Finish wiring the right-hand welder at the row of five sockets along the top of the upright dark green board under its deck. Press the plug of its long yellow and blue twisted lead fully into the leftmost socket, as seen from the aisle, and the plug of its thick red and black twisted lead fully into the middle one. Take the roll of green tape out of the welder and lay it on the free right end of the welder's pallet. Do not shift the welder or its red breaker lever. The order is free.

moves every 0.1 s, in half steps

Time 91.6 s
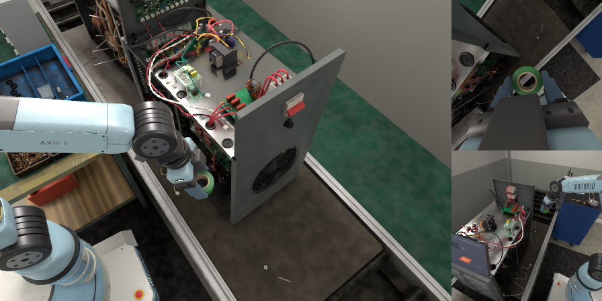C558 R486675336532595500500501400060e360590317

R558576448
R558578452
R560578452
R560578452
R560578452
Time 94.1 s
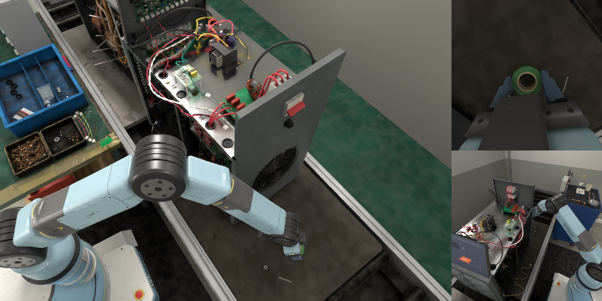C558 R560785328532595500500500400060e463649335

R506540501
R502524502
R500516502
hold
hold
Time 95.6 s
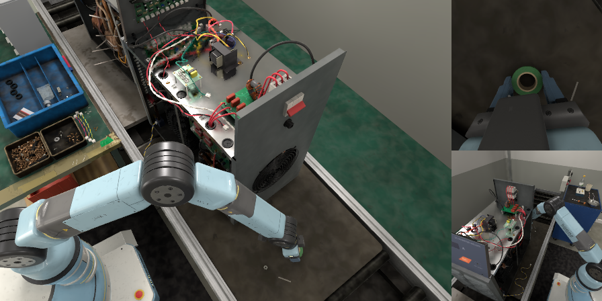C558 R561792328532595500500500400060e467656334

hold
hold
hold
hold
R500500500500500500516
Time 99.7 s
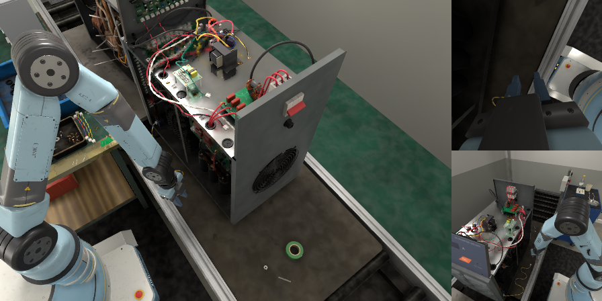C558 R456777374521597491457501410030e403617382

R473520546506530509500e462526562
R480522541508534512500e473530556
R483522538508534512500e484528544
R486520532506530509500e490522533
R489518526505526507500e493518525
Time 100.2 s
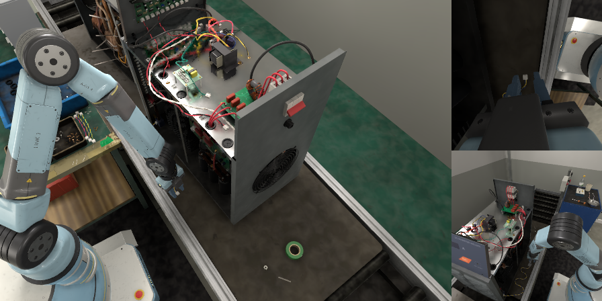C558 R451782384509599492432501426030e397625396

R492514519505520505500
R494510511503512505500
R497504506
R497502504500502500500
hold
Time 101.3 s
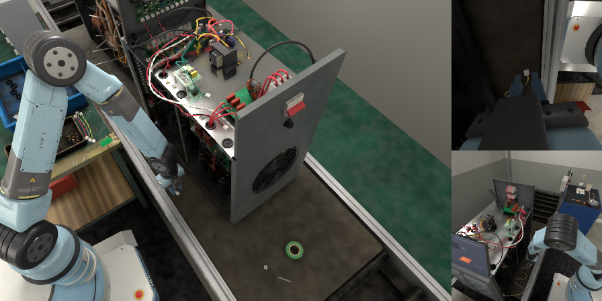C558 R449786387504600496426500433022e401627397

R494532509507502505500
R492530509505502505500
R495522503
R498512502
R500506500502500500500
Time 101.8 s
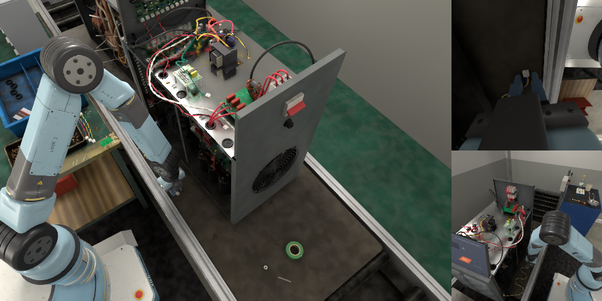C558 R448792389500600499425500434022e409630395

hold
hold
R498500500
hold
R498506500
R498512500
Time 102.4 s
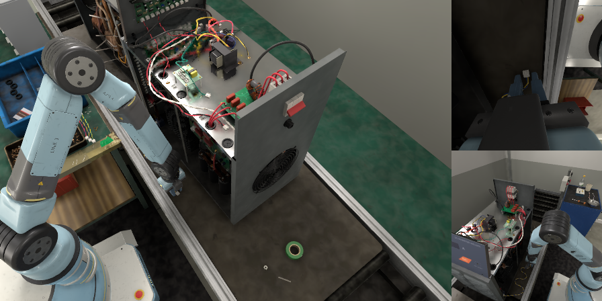C558 R448793389500600500425500434022e410630395

R500510498
hold
hold
R498502500500500500492
hold
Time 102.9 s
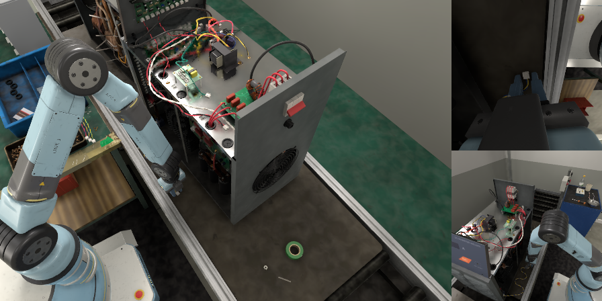C558 R448794389500600500425500434019e411631395

hold
R500502500500500500494
hold
R500502500500500500495
hold
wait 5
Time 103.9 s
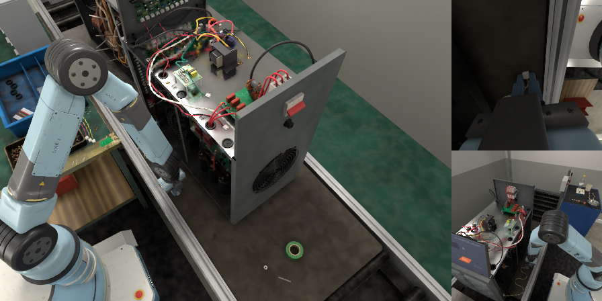C558 R448794389500600500425500434012e411631395

R500500500500496500500
R500496500500490500500
R500492500500484500500
R498490500500478500500
R498490502500470500500
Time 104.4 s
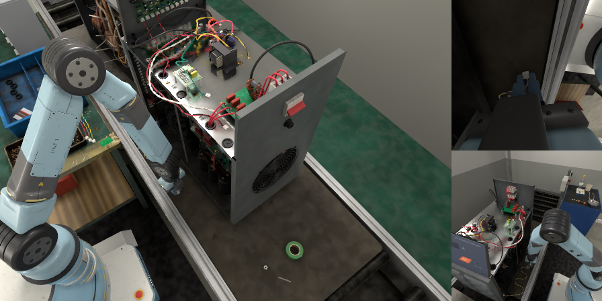C558 R448792389500600500435500424012e411630394

R498492502500464500500
R496498501500464500500
R495500503500464500500
R495500503500464500500
R497500504500462500500e504494489
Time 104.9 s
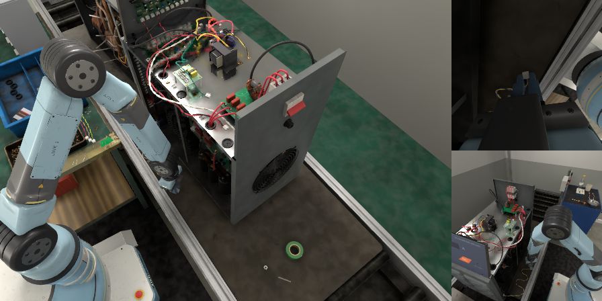C558 R447791390500600500465500407012e412628390

R495502503500462500500e506494491
R495502503500464500500e506496489
R495502503502464500500e506494489
R497500504502464500500e506494489
R495500503500464500500e506494489
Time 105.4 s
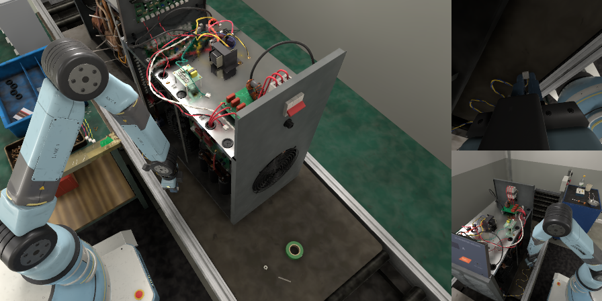C558 R447791391500600501498501400012e414627387

R495502503500464500500e506496489
R498504502500464500500e508498491
R498504502500462500500
R498508500500462500500
R498510498500464500500
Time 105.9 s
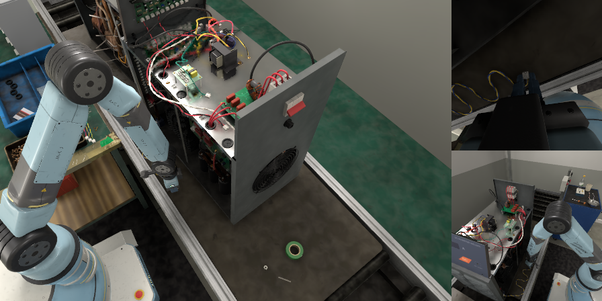C558 R446792392500600500532500405012e417627384

R500512498500468500500
R500510498500474500500
R500508498500482500500
R498506500500488500500
hold
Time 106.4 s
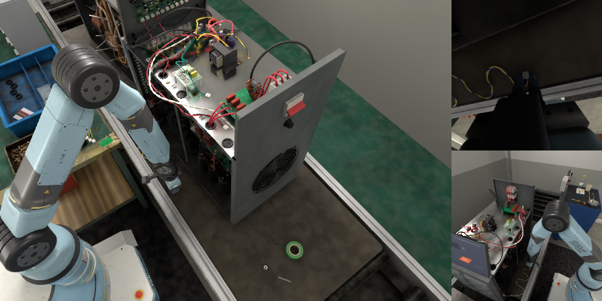C558 R446794392500600500550500413012e421628383

hold
R500500498
hold
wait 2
R498502500500500500515
hold
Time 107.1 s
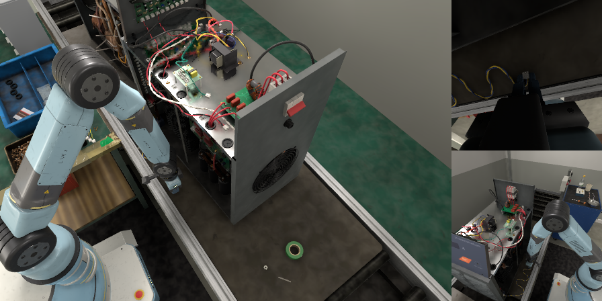C558 R446794391500600500549500413012e421628383

hold
hold
hold
hold
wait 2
R500498500
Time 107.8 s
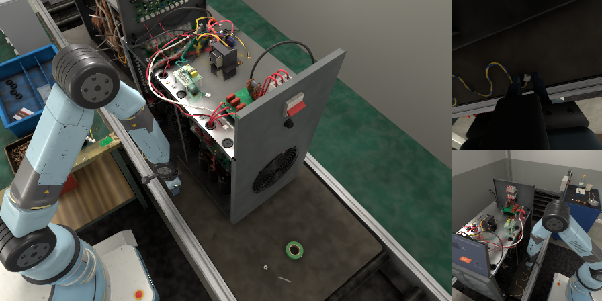C558 R446794391500600500549500413027e421628383

R500494500500500498507
R498490500501504494500
R496486499503508492500
R496486501505512487500
R496486499507516483500
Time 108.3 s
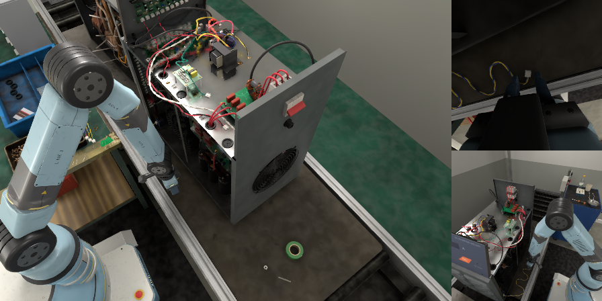C558 R445791392508600502543499410034e419625381

R492488501508520479500
R492490499508522477500
R491492502509522475500
R494492499508522477500
R494492499508520479500
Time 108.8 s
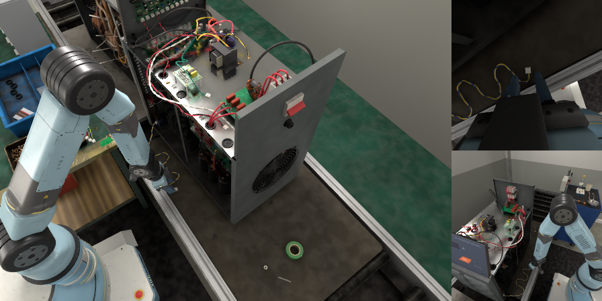C558 R444788392529596506524499403034e421622374

R494492499507516483500
R496496501504510489500
R496498499501506492500
hold
hold
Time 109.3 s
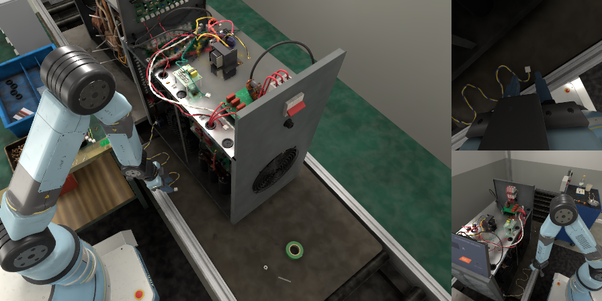C558 R443786392537593506517500401034e421622374

hold
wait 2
R502502500501502496494
R504502501501502492500
R506502499502504488500
R511502498503506482500
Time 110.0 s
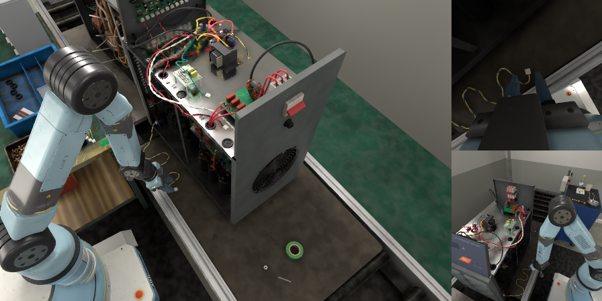C558 R444786392543590507515500401034e422624375

R514504499503508474500
R515504497503508470500
R514504499504508468500e511538541
R513504498504508466500
R508504499502506466500
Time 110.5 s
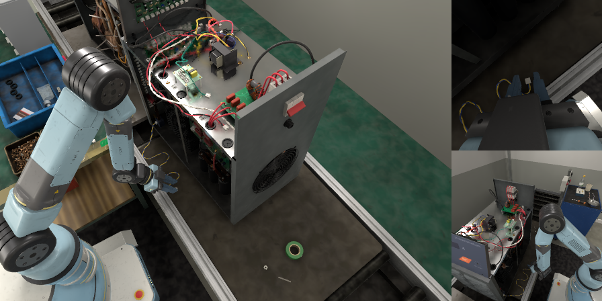C558 R448787391567574505507500400028e425633385

R506504499502506468500
R504504501501504472500
R502502500500502476500
R500500500501502482500
R500502498502502490500
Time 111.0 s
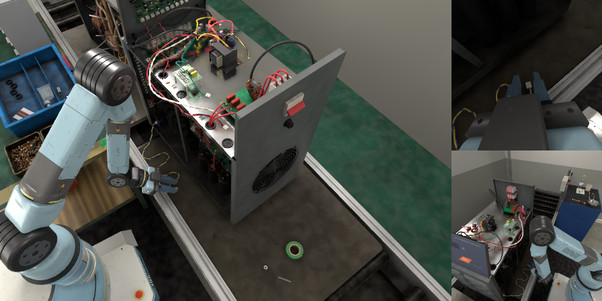C558 R449787391581558504505500400028e423645399

hold
R500502500500500498500
hold
hold
hold
R498502500500500498494
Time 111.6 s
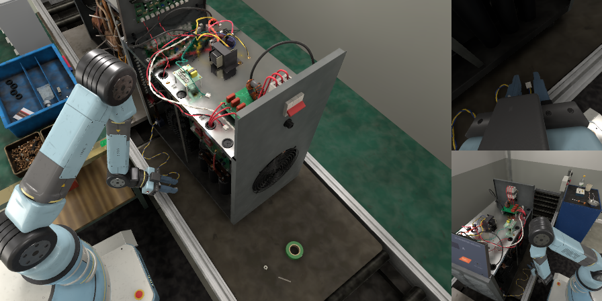C558 R449788391582557504505500400028e423646400

R498504500499500494500
R498506500501498486500
R498508500502496480500
R498510500504494476500
R496508499505492472500
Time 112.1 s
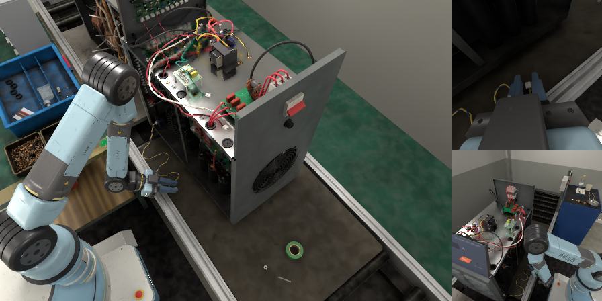C558 R449789391589546507507501400022e422657409

R496508499507490475500
R496506499506492479500
R498504498505496485500
R496502499502496490500e500524510
R498502500
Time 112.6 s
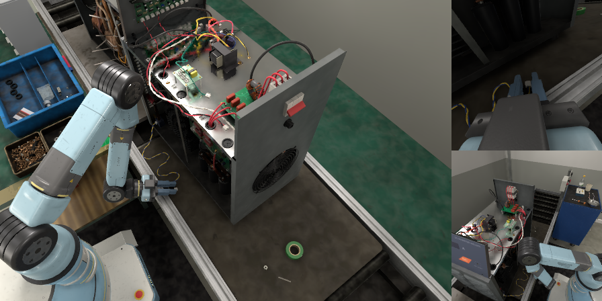C558 R448790391594530514514504401022e421671418

hold
hold
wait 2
R498506500
R498508498
hold
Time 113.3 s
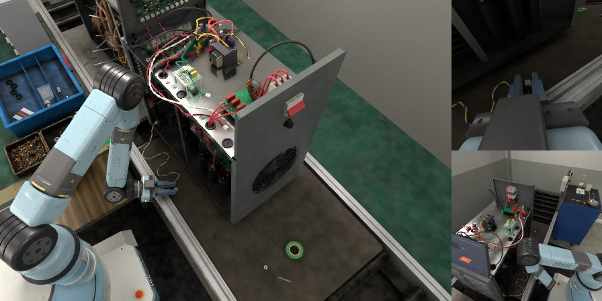C558 R448791391595529515514503401022e421673418

hold
hold
R498502500500500500478
hold
hold
R500500500
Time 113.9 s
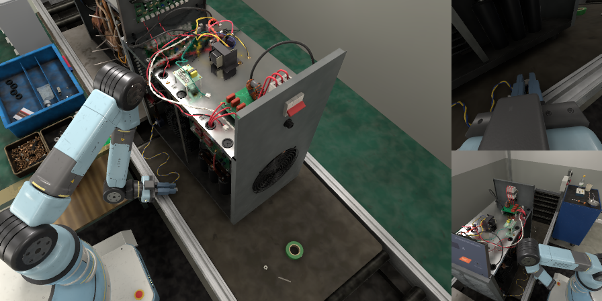C558 R448791391595529515514503401012e421673418

hold
hold
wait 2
R500496502500502500500
R501490504498502502500
R502476509497504508500
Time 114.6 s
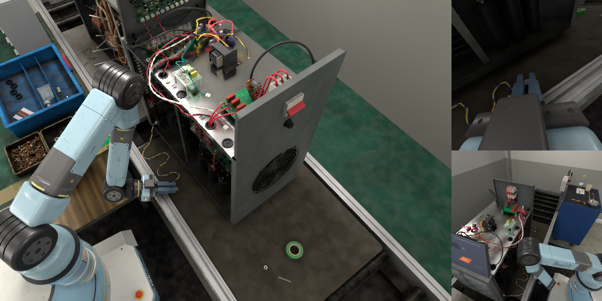C558 R448790392595530514513503401012e421671417

R508462514496504511500
R517442519495506513500
R522430522495506517500e483360414
R524418523496504520500e486352388
R524412523498502520500e473356379
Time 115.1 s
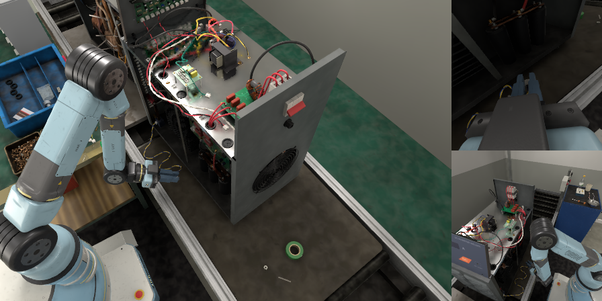C558 R453774397590543508508500400012e417640399

R521406520499500518500
R515402517499498518500
R510398512499496516500
R504396509499494514500
R503394507500490510500
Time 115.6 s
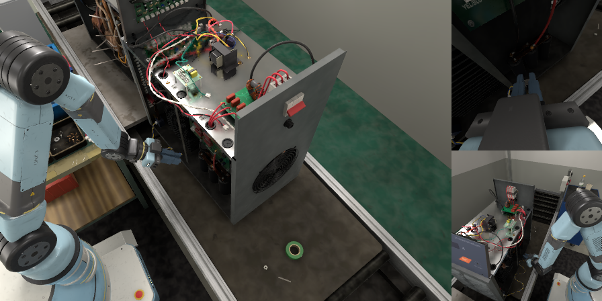C558 R456747401582557509511500401012e399607367

R501394504499486506500
R500394502500482502500
R500394502500478500500
R500396502500474498500
R502398502503472494500
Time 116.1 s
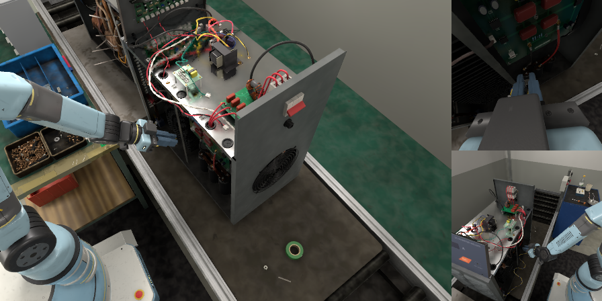C558 R457718402578559523529500404012e375592338

R503402505506470489500
R505408507507470485500
R511418508510472481500
R512424510512474480500
R512438510512478480500
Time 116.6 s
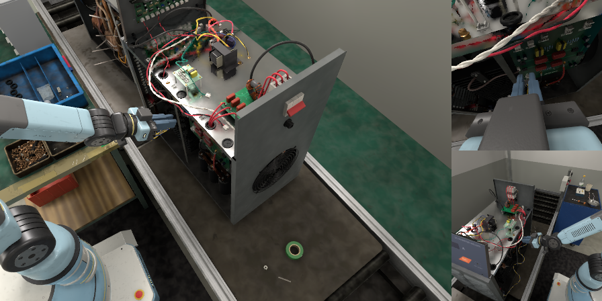C558 R459694404576545547553501415012e359590320

R512448510512482480500
R510466510511486484500
R505478507508492489500
hold
R500498500
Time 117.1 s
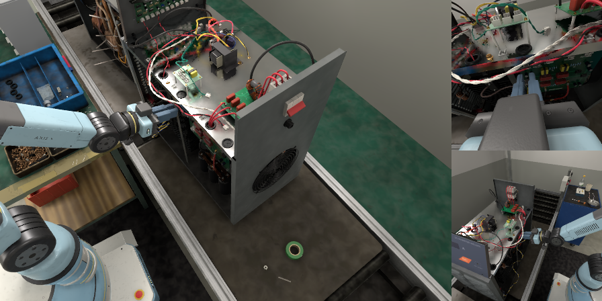C558 R461685406575532558561500421012e358590318

hold
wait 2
R502500502
R507500505500500498500
R513502508
R518502511502500498500
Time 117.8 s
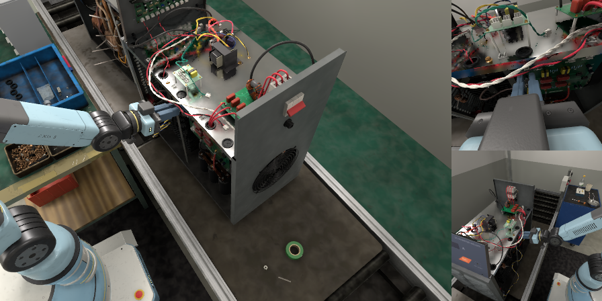C558 R463685408575532558561500421012e359590319

R520502514503500496500
R519502516503500496500
R516502513
R511500508
R505500505
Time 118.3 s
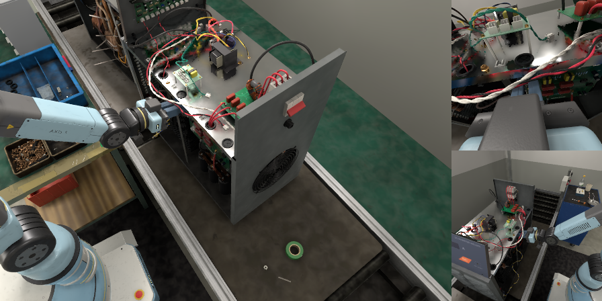C558 R467685411576530558561500421012e364590324

R504502503
hold
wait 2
R500500500
R502500502
R504502503
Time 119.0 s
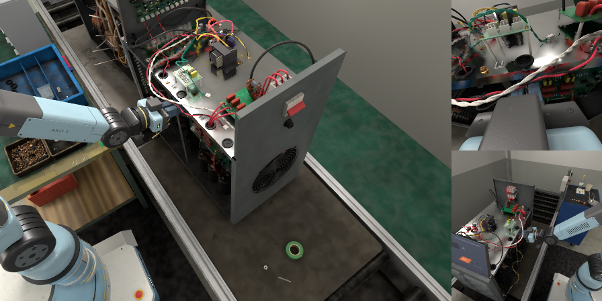C558 R468685411576530558561500421012e364590324

R504502503
R504502503
R504500503
R504500503
hold
hold
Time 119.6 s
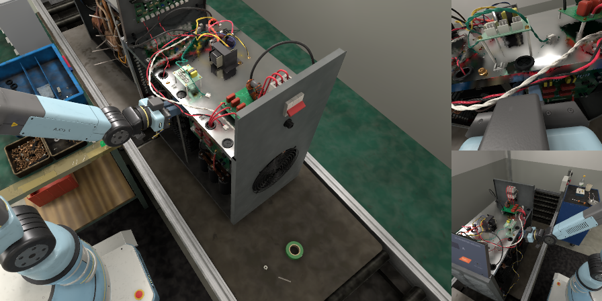C558 R469685412575530558561500421012e365590325

hold
hold
R504500503
R503500505
R501498504
R504500501
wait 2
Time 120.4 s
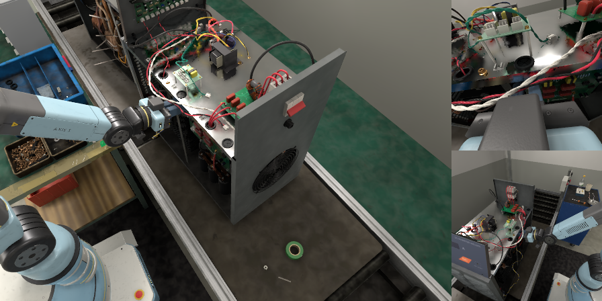C558 R469685412575530559561500421012e365590325

R506500503501500496500
hold
R504500501502500498500
R504498501
R506498501
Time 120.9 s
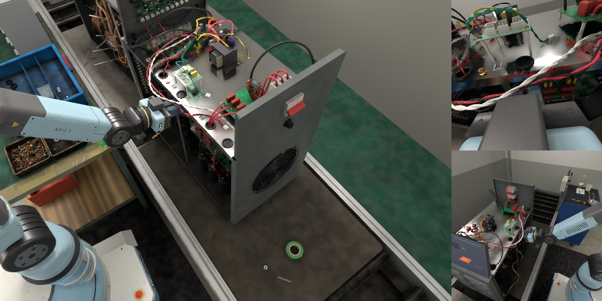C558 R469685412575530559562500421012e365590325

R506500499
hold
R506502501
hold
hold
R504504503
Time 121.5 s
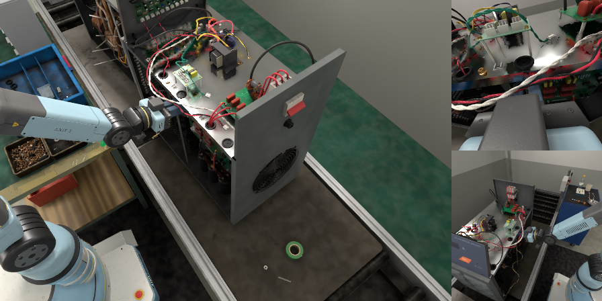C558 R469685412575529559562501421012e366590325

hold
R501502504
R501502506
hold
R501500506
